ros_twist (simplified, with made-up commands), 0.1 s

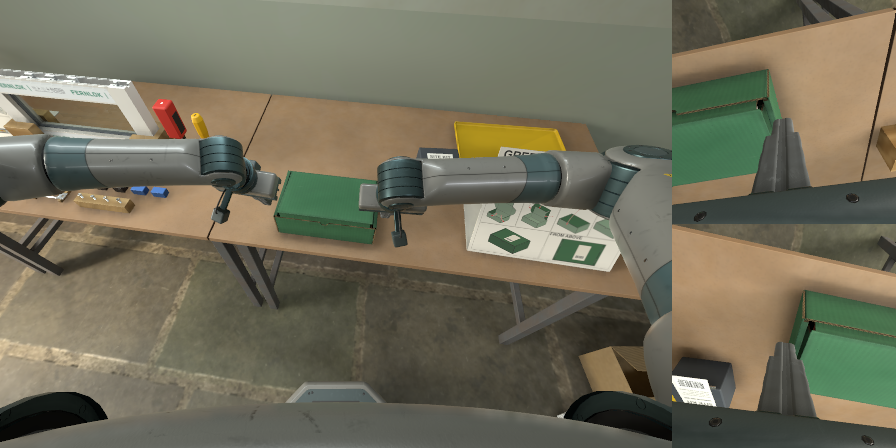R 566 -121 129, 43 -7 -90, 11 99 -3, 0. L 608 174 127, 41 -8 -91, 20 98 1, 0. Base. Head 0 56. Camera 127 1 738, 56 0 -83, 0 -100 0

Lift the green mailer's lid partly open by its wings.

right_twist: {linear: {x: 0.008, y: 0.043, z: -0.070}, angular: {x: 0.00, y: 0.00, z: 0.00}}
right_gripper: {position: 0.000}
left_twist: {linear: {x: -0.003, y: -0.037, z: -0.066}, angular: {x: -0.03, y: -0.02, z: 0.00}}
left_gripper: {position: 0.000}
cmd_vel: {linear: {x: 0.000, y: 0.000}, angular: {z: 0.00}}
head: {pan: 0.00, tilt: 0.00}
